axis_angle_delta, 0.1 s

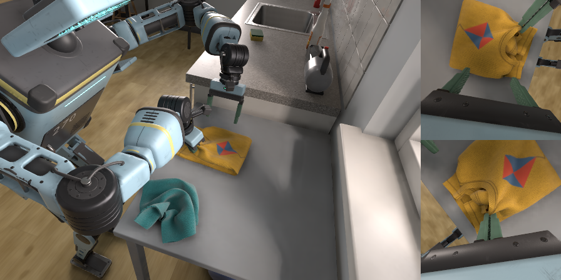R 464 83 841, 15 33 -93, 90 -43 -1, 2. L 519 222 892, 0 -26 -97, -100 0 0, 90. Base. Camera 662 -496 1437, -18 72 -67, 95 31 8

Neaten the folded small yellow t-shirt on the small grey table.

right position: -0.2 0.0 0.0; rotation: -0.76 0.39 -0.51 6.8; gripper: 0.0
base: 0.0 0.0 0.0
